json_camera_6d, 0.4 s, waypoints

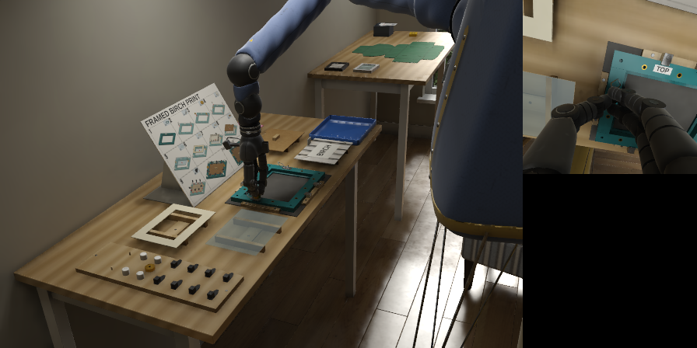R -18 44 1593, 7 90 43, 30 -43 85, 0, tips 0 -8 176, 15 6 178, -15 6 178. Base. Camera 773, -6 -90 -43
{"arm": {"position": [-0.018, 0.044, 1.593], "rotation": [-0.950, -0.069, 0.305, 0.305, -0.428, 0.851], "gripper": 0.000, "thumb": [0.000, -0.008, 0.176], "index": [0.015, 0.006, 0.178], "middle": [-0.015, 0.006, 0.178]}, "base": [0.000, 0.000, 0.000]}

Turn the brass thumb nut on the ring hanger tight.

{"arm": {"position": [-0.020, 0.047, 1.597], "rotation": [-0.515, -0.330, 0.791, 0.854, -0.280, 0.439], "gripper": 0.000, "thumb": [0.000, -0.007, 0.175], "index": [0.015, 0.005, 0.178], "middle": [-0.015, 0.006, 0.177]}, "base": [0.000, 0.000, 0.000]}
